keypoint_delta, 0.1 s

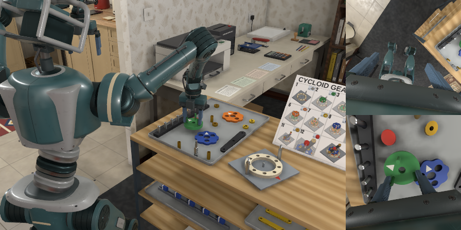R 77 718 1286, 0 100 0, 93 0 -36, 57. L -358 409 1311, 0 100 0, 98 0 -19, 110. Base. Camera 780, -1 47 88, 100 1 0

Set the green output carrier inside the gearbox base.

R527486475519500515478500483 L500500500 B500500500
